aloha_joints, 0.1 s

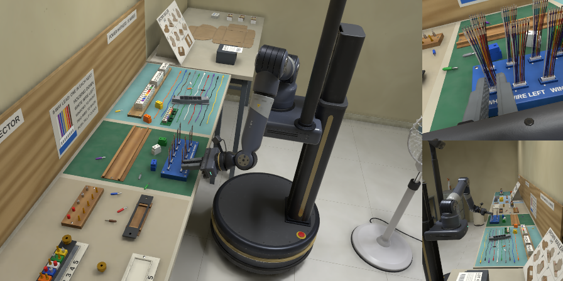R joints -79 70 79 -87 69 -39, 366 467 50, 94 -3 -33, -1 -100 8, 13. Torso joints 516. Base. Camera 165 1489 922, 9 -80 -59, -98 -17 8
[-1.370, 1.215, 1.372, -1.526, 1.197, -0.675, 0.12, 0.516, 0.000, 0.000, 0.000]

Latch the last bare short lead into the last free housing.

[-1.369, 1.220, 1.360, -1.525, 1.196, -0.681, 0.00, 0.516, 0.000, 0.000, 0.000]
